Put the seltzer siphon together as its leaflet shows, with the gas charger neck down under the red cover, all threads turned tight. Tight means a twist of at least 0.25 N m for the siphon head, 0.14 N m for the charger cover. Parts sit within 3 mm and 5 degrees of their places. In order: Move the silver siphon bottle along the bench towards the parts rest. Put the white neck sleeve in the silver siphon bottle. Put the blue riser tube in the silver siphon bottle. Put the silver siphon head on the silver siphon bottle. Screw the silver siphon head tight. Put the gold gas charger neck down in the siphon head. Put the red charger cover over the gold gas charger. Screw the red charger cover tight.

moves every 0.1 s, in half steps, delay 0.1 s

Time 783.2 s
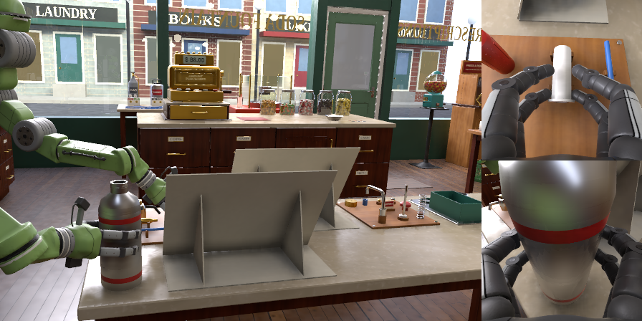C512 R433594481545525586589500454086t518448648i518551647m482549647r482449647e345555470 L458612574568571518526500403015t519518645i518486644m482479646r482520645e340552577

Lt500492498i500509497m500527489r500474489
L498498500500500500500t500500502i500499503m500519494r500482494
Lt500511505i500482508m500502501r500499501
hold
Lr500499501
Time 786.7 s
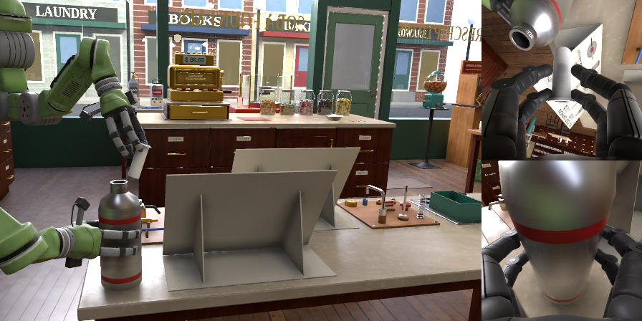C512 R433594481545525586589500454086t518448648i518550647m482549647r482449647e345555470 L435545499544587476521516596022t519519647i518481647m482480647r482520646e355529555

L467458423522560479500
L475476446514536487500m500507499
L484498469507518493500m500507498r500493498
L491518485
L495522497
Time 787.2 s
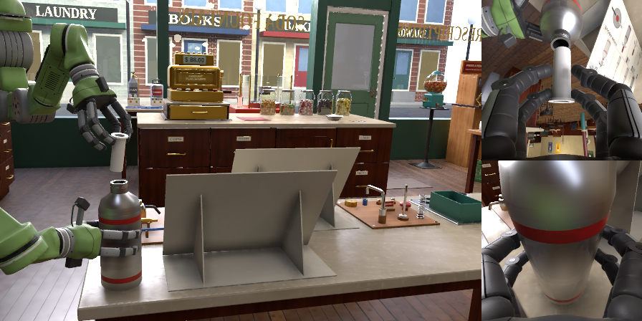C512 R433594481545525586589500454086t518448648i518550647m482549647r482449647e345555470 L430540486545585473552499586022t519519647i518481647m482481647r482520647e355527549

L496510501498500500500
hold
hold
Lr500492498
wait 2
L497500505r500492497
hold
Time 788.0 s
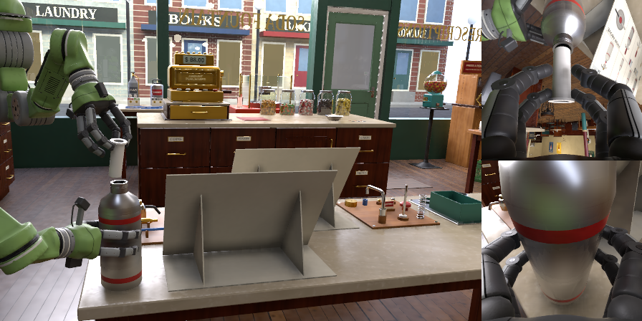C512 R433594481545525586589500454086t518448648i518550647m482549647r482449647e345555470 L430542485545585473552500586022t519519647i518481647m482481647r482520647e355529549

hold
hold
L496500503494500489500
L494504503488500478500
L493506505484500472500m500508498
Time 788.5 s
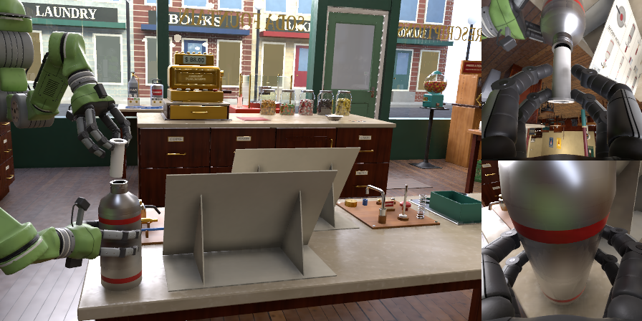C512 R433594481544525586589500454086t518448648i518550647m482549647r482448647e345555470 L430543486549582470552500586022t519519647i518481647m482480647r482519647e353531550

L493506505484500472500
L495512505488500480500
L496516503
L498510502m500508497
hold
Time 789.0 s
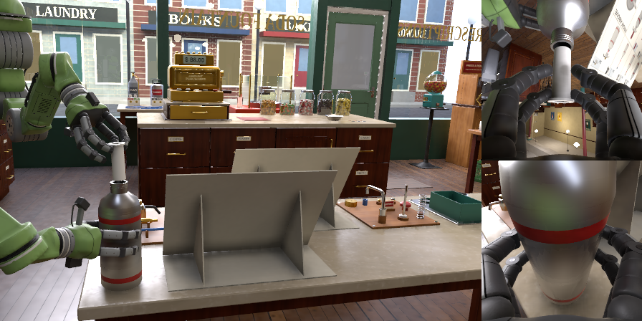C512 R433594481545525586589500454086t518448648i518550647m482549647r482449647e345555470 L429546486562569463552500586022t519519647i518481647m482480647r482519646e345542557

L496500503
hold
Lm500508498
L498500502
L500506500
L500516500500500498500m500509497
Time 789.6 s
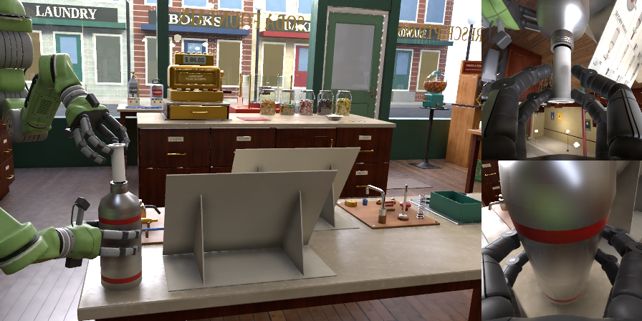C512 R433594481544525586589500454086t518448648i518550647m482549647r482449647e345555470 L429546486562569463552500586022t519519647i518481647m482480647r482519647e345542557

L498532502
L496546503500500498500
L496552503497500496500
L496552503
L496542503
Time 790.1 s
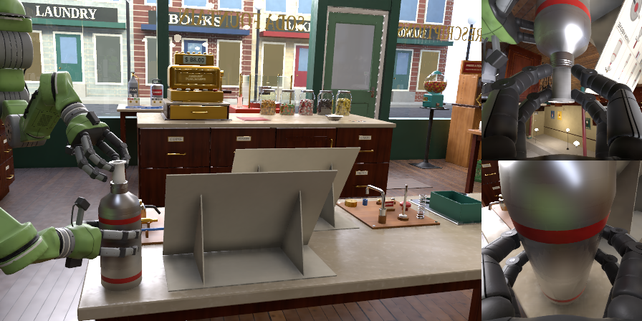C512 R433594481544525586589500454086t518448648i518550647m482549647r482449647e345555470 L430557486563568462552500586022t519519647i518481647m482481646r482519647e343547560

L496530503
L496514503r500492498
hold
hold
L498502502t500506500i500495500m500503498r500497498
Lt500511500i500489500m500496499r500504499
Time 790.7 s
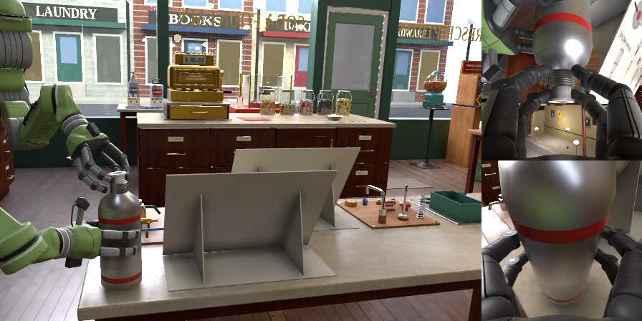C512 R433594481545525586589500454086t518448648i518550647m482549647r482449647e345555470 L429562486563567462552500586022t519519647i518481647m482481646r482520647e341549562

Lt500513500i500487500m500491499r500509499
Lm500489500r500511499
Lm500490501r500509501
Lr500506501
hold
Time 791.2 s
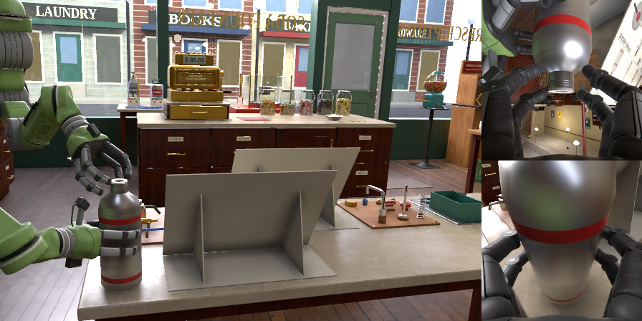C512 R433594481545525586589500454086t518448648i518550647m482549647r482449647e345555470 L430563486563568462552500586049t519533647i518468647m482470646r482530646e341549562

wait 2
L498500500
L498502500
L496504503
L496504503
hold
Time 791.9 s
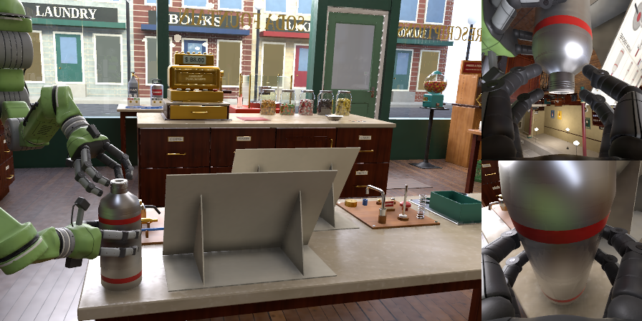C512 R433594481544525586589500454086t518448648i518550647m482549647r482449647e345555470 L429564486563568462552500586050t519533647i518467647m482468646r482533647e341550562

hold
hold
L493484505
L486460511
L481456518496494503500
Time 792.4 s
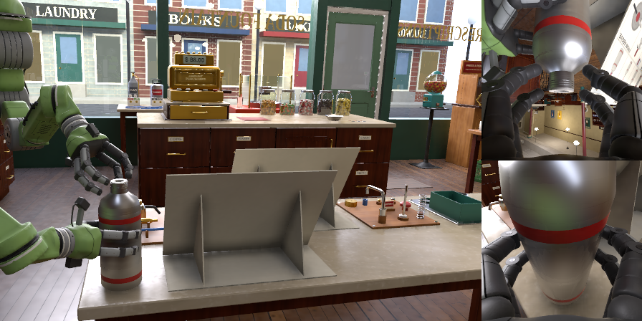C512 R433594481544525586589500454086t518448648i518550647m482549647r482449647e345555470 L429562486563568462552500586050t519533647i518467647m482468646r482533647e341549562

L481470528489486506500
L486494545476468515500
L492516565461444528500
Re500498500 L494528574448428535500e476514533
L495532570441420534500
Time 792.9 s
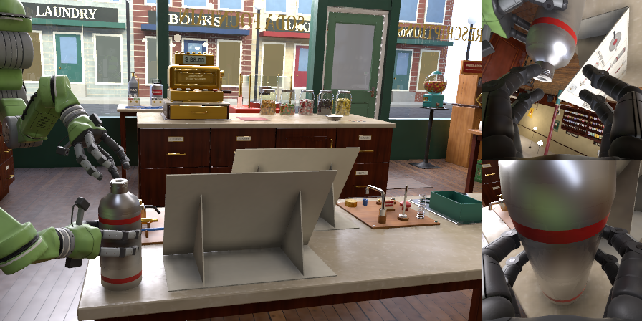C512 R433594481544525586589500454086t518448648i518550647m482549647r482449647e345555470 L426559498564569467521526594050t519533647i518467647m482467646r482533647e337549567

L498532562439416534500
L499532557439416532500
L498532553439414530500
L498530551438414528500
L499530549439414524500
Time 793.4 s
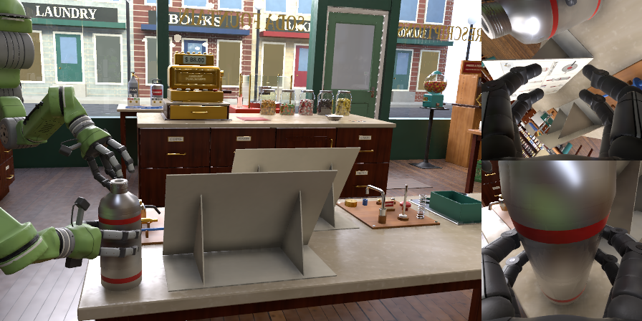C512 R433594481545525586589500454086t518448648i518550647m482549647r482449647e345555470 L426569516564573477438567541050t519533647i518467647m482467646r482533647e329551576

L499530547441412522500
L499530549439412520500
L499530549438412518500
L499532549438410516500
L499532549440410514500
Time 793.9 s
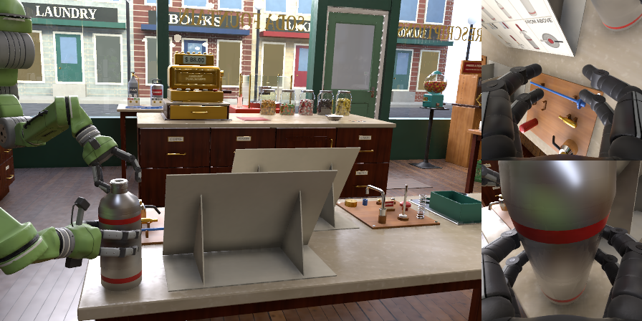C512 R433594481545525586589500454086t518448648i518550647m482549647r482449647e345555470 L426577527564575487429553455050t519533647i518467647m482467646r482533647e326551579

L498536551441410511500
L498538553440410508500
L501542557442412505500
L500548561444414503500
L501552557451426501500
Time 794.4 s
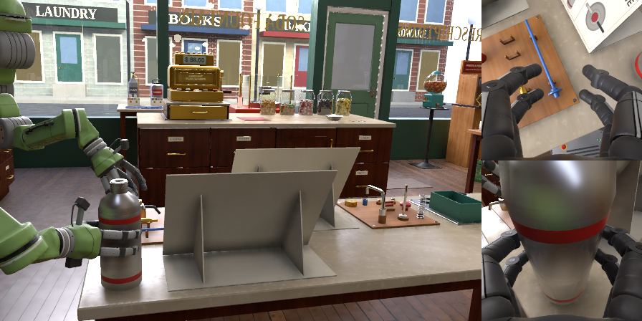C512 R433594481545525586589500454086t518448648i518550647m482549647r482449647e345555470 L427588542564577498491505400050t519533647i518467647m482467646r482533647e322552582

L500554543465448501500
L501550524482470500500
L500544508494488499500
L498528500
L498512498
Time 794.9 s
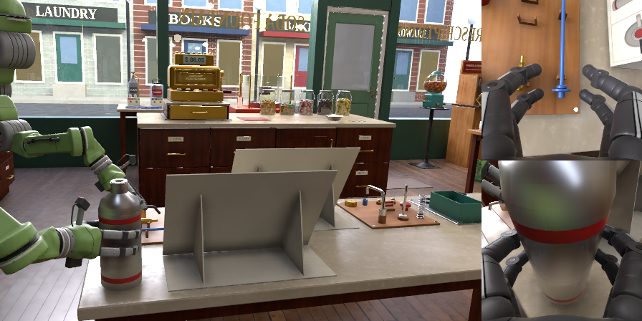C512 R433594481545525586589500454086t518448648i518550647m482549647r482449647e345555470 L427601550563578503525483405050t519533647i518467647m482467646r482533647e319555583

hold
hold
L498498500
hold
hold
Rt500522499m500461494r500542494 L498498498
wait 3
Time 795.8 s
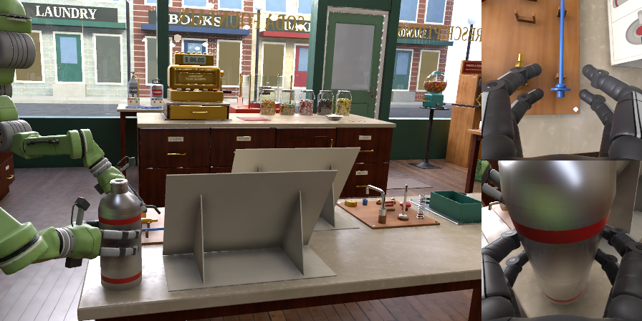C512 R433594481544525586589500454086t518448648i518550647m482549647r482449647e345555470 L427602549563578503525483405050t519533647i518467647m482467646r482533647e319555583

L504514501t500497499i500504499m500503499r500497499
L510530500t500493499i500509499m500508499r500491499
L510536498t500498500i500502500m500502500r500498500
L507534497t500502501i500498501m500498501r500502501
L502530498
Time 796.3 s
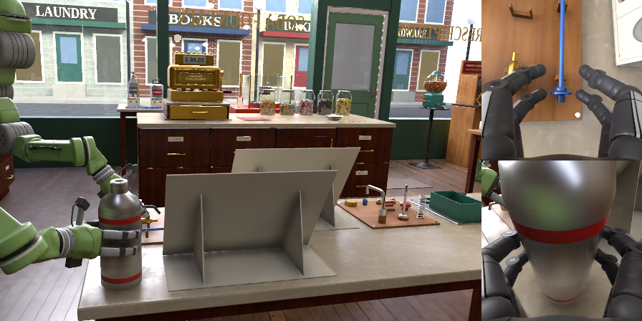C512 R433594481544525586589500454086t519448648i518550647m482549647r482449647e345555470 L429608549563578503525483405041t519529646i518472646m482472646r482528646e321556582

L500522498t500502500
L498512498i500499500r500501500
hold
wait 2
Lt500495500i500506500m500505500r500495500
hold
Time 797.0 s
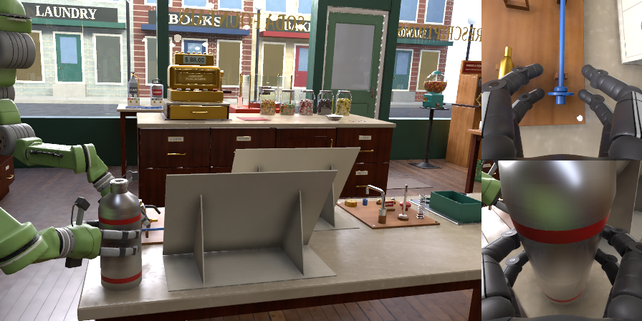C512 R433594481545525586589500454086t519448648i518550647m482549647r482449647e345555470 L430612548563578503525483405047t519532647i518469647m482469647r482532647e322558581

Lt500495500m500505500r500495500
Lt500496499i500505499m500505499r500495499
Lt500491498i500513497m500512497r500487497
Lt500498499i500504499m500503499r500496499
Lt500502501i500496501m500500501r500500501
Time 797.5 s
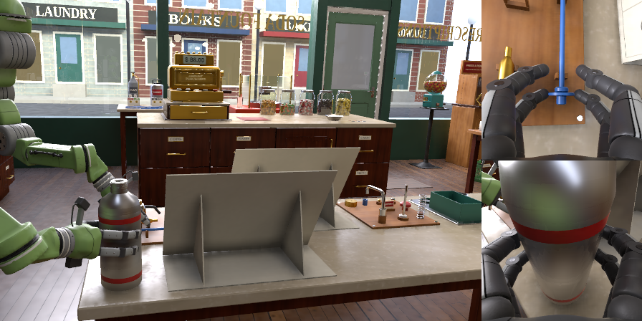C512 R433594481544525586589500454086t519448648i518550647m482549647r482449647e345555470 L430612548563578503525483405024t519521645i518481645m482475646r482524646e322558582

Lr500501500
hold
Lr500499500
Lr500499500
Lm500502499
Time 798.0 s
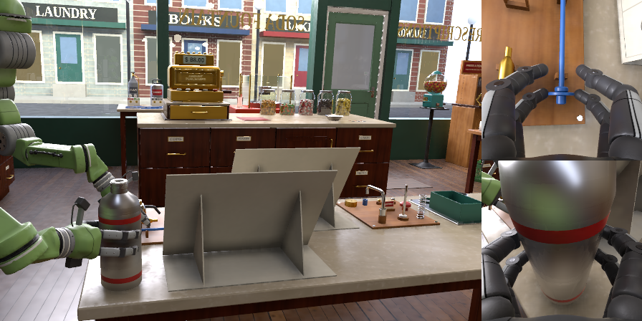C512 R433594481544525586589500454086t519448648i518550647m482549647r482449647e345555470 L430612548563578503525483405034t519525647i518475647m482474647r482526647e322558582

hold
Lr500498500
hold
Lt500498499i500503499m500503499r500496499
Lt500493498i500510497m500510497r500490497
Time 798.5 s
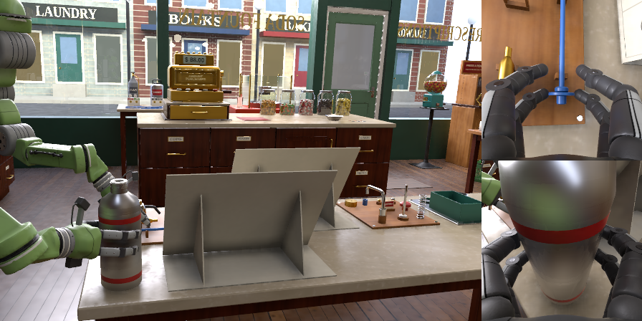C512 R433594481544525586589500454086t519448648i518550647m482549647r482449647e345555470 L430612548563578503525483405034t519525647i518475647m482475647r482526647e322558581

Lt500489497i500516495m500516495r500483495
Lt500488496i500517494m500520493r500480493
Lt500504502i500493503m500502501r500499501
Lr500499500
Lt500508503i500488504r500499500
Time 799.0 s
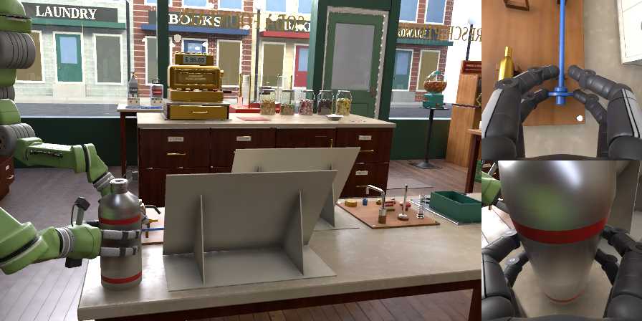C512 R433594481544525586589500454086t518448648i518550647m482549647r482449647e345555470 L430612548563578503525483405021t519520646i518482646m482475647r482524647e322558581

Lr500497500
Lm500504499
Lm500505499r500496499
L500488502497498505500
L505466503493498518500r500495499
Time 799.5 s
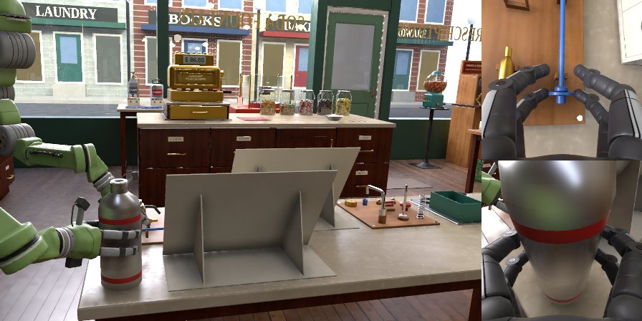C512 R433594481544525586589500454086t519448648i518550647m482549647r482449647e345555470 L429612548562578503525483405028t519522647i518478647m482475647r482525647e322558582

L511448504493500526500m500506498r500495499
L515442505494502530500
L518442507492500532500m500506498
L522438508490500532500m500506498r500494498
L526436509490500532500m500507498
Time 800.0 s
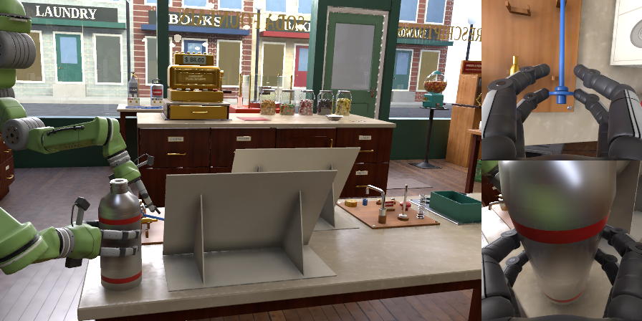C512 R433594481544525586589500454086t519448648i518550647m482549647r482449647e345555470 L433597549539592496530483406028t519522647i518478647m482476647r482525647e337550576

L531436512490500534500r500493498
L537434513492500532500
L541430512495502525500
L534420508499516515500m500508498r500492498
Re502498500 L520408496502536500500e542460494
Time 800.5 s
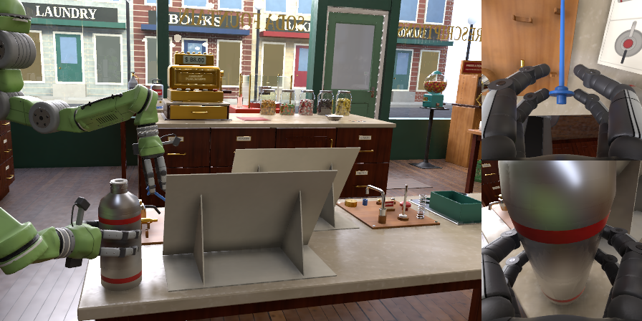C512 R433594481544525586589500454087t519448648i518550647m482549647r482448647e345555470 L442582551516598490532485406028t519522647i518478647m482476647r482524647e356537573

L506398487506560487500e517470495
L496386478510584480500r500491498e509472492
L493384475513598475500m500509498e511472492
L493394475517604472500e511478492
L493402475521606470500r500491498
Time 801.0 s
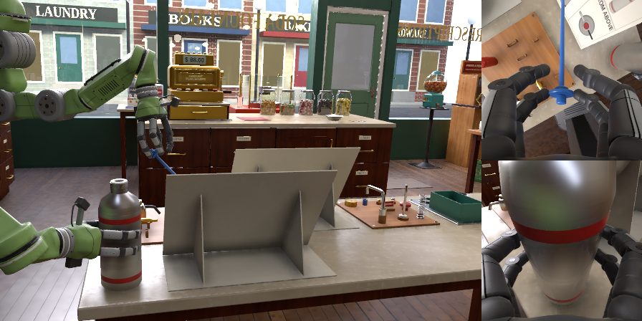C512 R433594481545525586589500454087t519448648i518550647m482549647r482449647e345554470 L443553546523596485462495408028t519522647i518478647m482476647r482524647e362528572

L491410475523604469500r500490497
L489414474524602469500m500510497
L490418469526602466500
L489422465530600464500r500490497
L486426460532598463500
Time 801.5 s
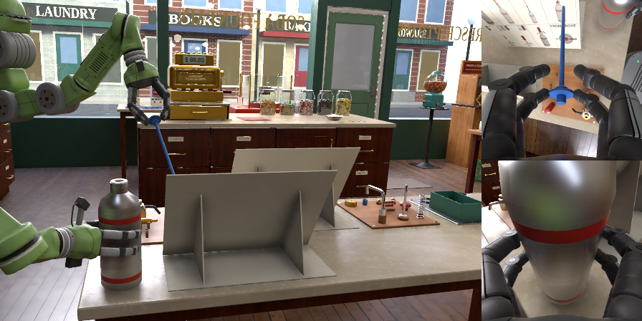C512 R433594481545525586589500454087t519448648i518550647m482549647r482449647e345554470 L442529538535591478407531481028t519522647i518478647m482476647r482524647e364523569

L485430454536598463500m500511497r500489497
L484436448537596460500
L482442440539594460500e506486468
L481446432543594457500e499484465
Re502498500 L479452423544592455500m500512497e498488458
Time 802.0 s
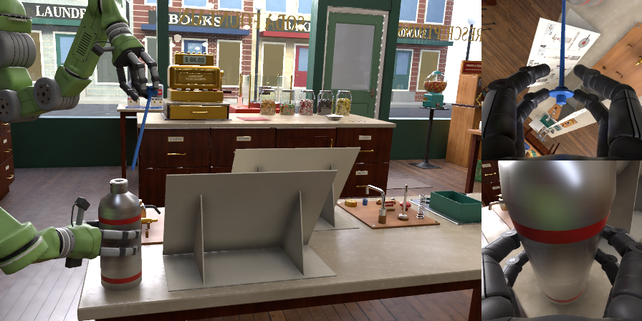C512 R433594481544525586589500454087t519448648i518550647m482549647r482449647e345554470 L438511523546585473449550569028t519522647i518478647m482476647r482524647e366519562

L477458413546590454500r500488497e495492454
L475464405546586454500e492492449
L472468399547580456500m500512496
L473472405539564462500
L478478419527546472500m500513496
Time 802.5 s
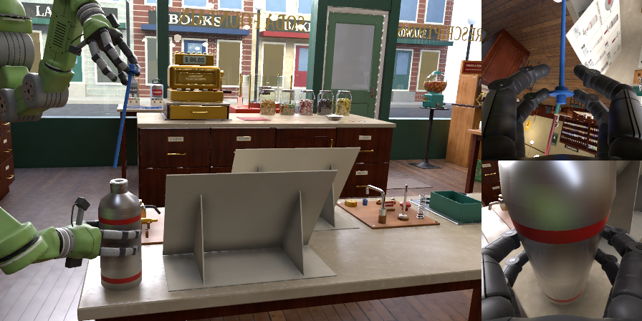C512 R433594481545525586589500454087t519448648i518550647m482549647r482449647e345554470 L433501497555577467533516593028t519522647i518478647m482476647r482524647e364517548

L483492442517530482500
L488506468508516490500r500487496
L493510487503506493500
L497506496m500513496
L496500501500500500500
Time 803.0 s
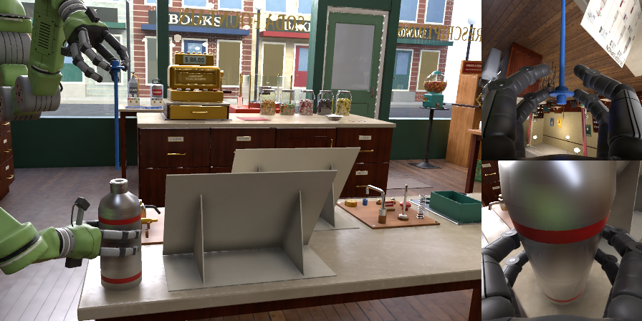C512 R433594481544525586589500454087t519448648i518550647m482549647r482449647e345554470 L430501486558574466552499586028t519522647i518478647m482476647r482524647e364518539

L496498503r500486496
Lm500514496
hold
L500506500
L506520497
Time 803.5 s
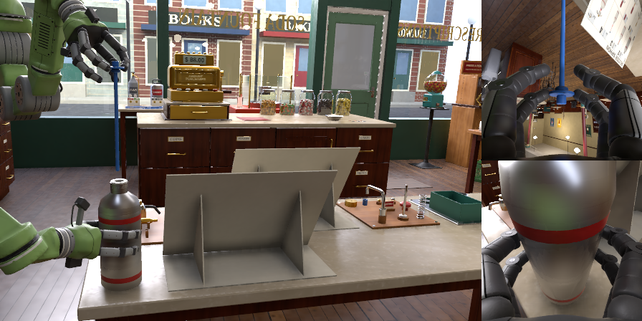C512 R433594481544525586589500454087t519448648i518550647m482549647r482449647e345554470 L430501485558574466552500586028t519522647i518478647m482477647r482524647e363518538

L507530497
L502536500r500485496
L496554503m500515496
L493584505498500498500
L493604507
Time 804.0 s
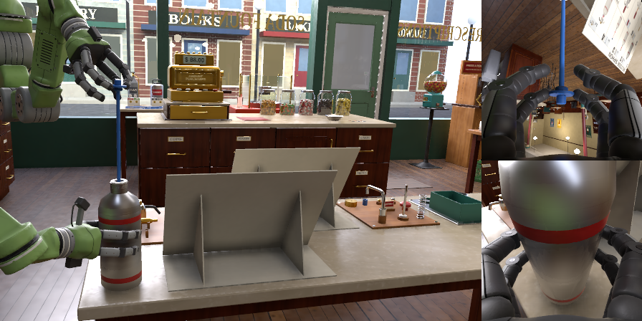C512 R433594481544525586589500454087t519448648i518550647m482549647r482448647e345554470 L431516485558574465552500586028t519522647i518478647m482476647r482523647e361530541

L493612507498500498500m500515495r500485495
L495612505
L495610505500500498500
L496608503500500498500m500516495
L496600503
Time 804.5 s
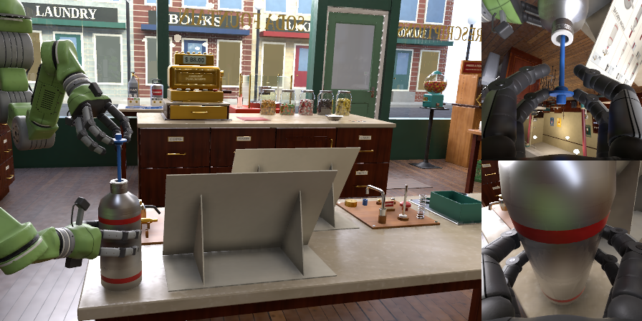C512 R433594481544525586589500454087t519448648i518550647m482549647r482449647e345554470 L430544486559573465552500586028t519522647i518478647m482476647r482523647e354546549

L496580503
L496554503500500498500
L496534503r500484495
L496528503m500516494
L498520500
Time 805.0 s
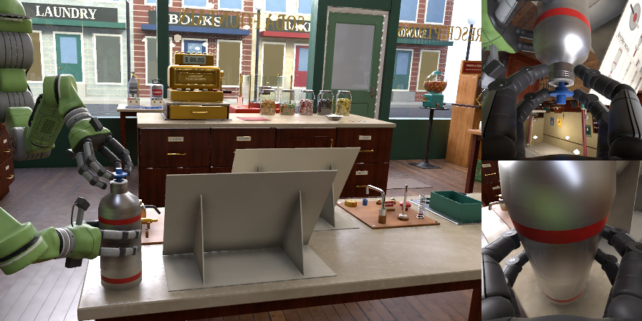C512 R433594481544525586589500454087t519448648i518550647m482549647r482449647e345554470 L430561486559572465552500586028t519522647i518478647m482477647r482523647e348555555

Lm500517494
L498500502
hold
hold
hold
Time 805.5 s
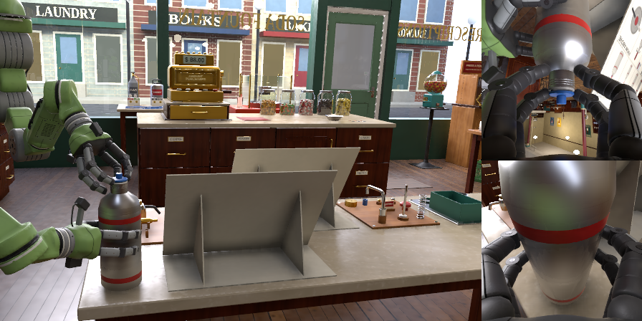C512 R433594481545525586589500454087t519448648i518550647m482549647r482449647e345554470 L430563485559572464552500586028t519522647i518478647m482477646r482523647e347556556

hold
L496498503
Lr500483494
Lm500517494
hold
Lm500518494
Lt500503500i500497500m500515495r500486495
Lt500509500i500492500m500509496r500492496
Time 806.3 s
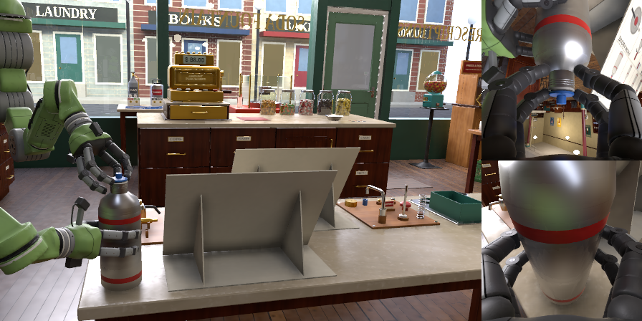C512 R433594481544525586589500454087t519448648i518550647m482549647r482448647e345554470 L430563486559572464552500586028t519522647i518478647m482477646r482523647e347556556

Lt500511500i500489500m500504497r500497497
Lm500502497r500499497
Lm500500498r500500498
Lm500499499r500501499
Lm500497500r500503500
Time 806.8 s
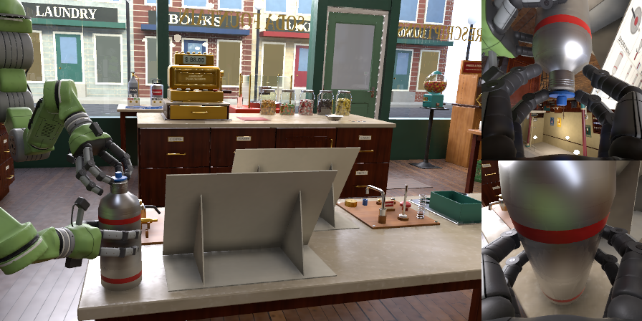C512 R433594481545525586589500454087t519448648i518550647m482549647r482448647e345554470 L430563486559572465552500586051t519534647i518467647m482475644r482526644e347556556

Lm500496501r500504501
L496496503m500494502r500506502
L489478508m500493502r500506502
L482462514498498500500
L482464524495494505500
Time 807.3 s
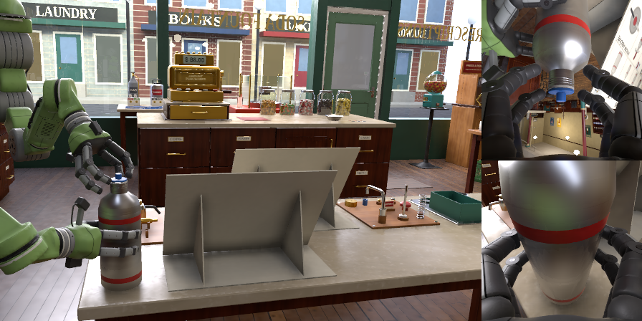C512 R433594481544525586589500454087t519448648i518550647m482549647r482448647e345554470 L429560487559572464551500586051t519534647i518466647m482468646r482532646e346555556

L485478538490486510500
L484498566480468522500
L483516593468448535500
Re498508500 L485526603462432544500
Re498506500 L488530598458422547500e487502537
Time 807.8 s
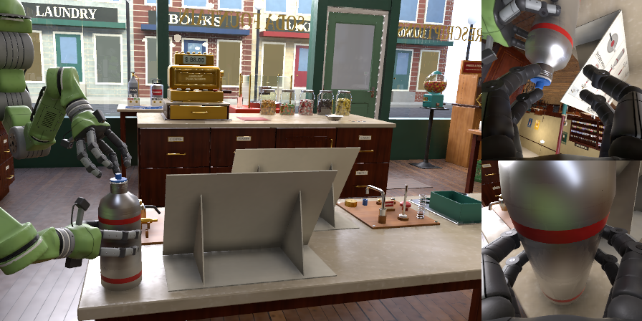C512 R433594481544525586589500454087t519448648i518550647m482549647r482449647e345554470 L425558500556576466528520594051t519534647i518466647m482466646r482533646e343555563

L491530589458418547500
L492530583462416546500
L491530579466412545500
L492530575468412543500
L494528573469410541500
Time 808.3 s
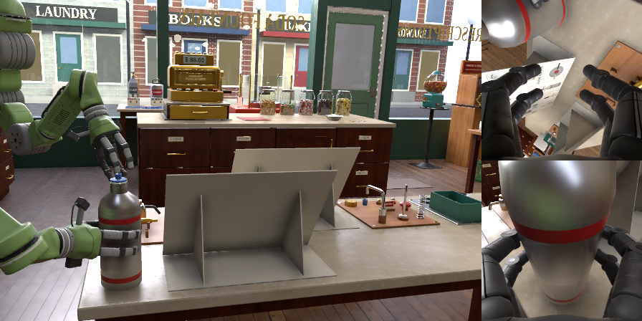C512 R433594481544525586589500454087t519448648i518550647m482549647r482449647e345555470 L423566524543587474446548569051t519534647i518466647m482466646r482533646e339554572

L494528573473408540500
L493528571477406537500e496482513
L493528571480406534500e502486510
Re500506500 L493528571482404534500
L493530571486402531500
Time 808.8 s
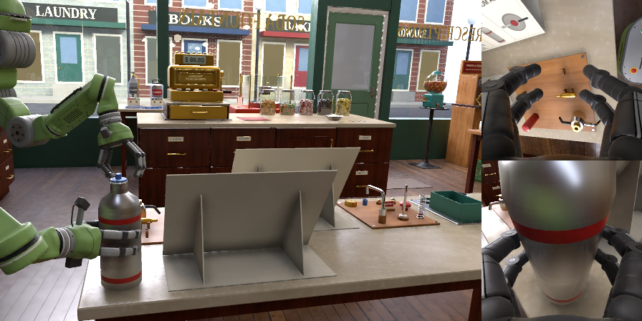C512 R433594481544525586589500454087t519448648i518550647m482549647r482448647e345555470 L421575545527595484405523479051t519534647i518466647m482466646r482533646e337548577

L494530573489402529500
L492532575493402528500
Rt499521498i501460494m501461494r501542494 L491534579495400525500
L492536585498400523500
L493540591502404520500
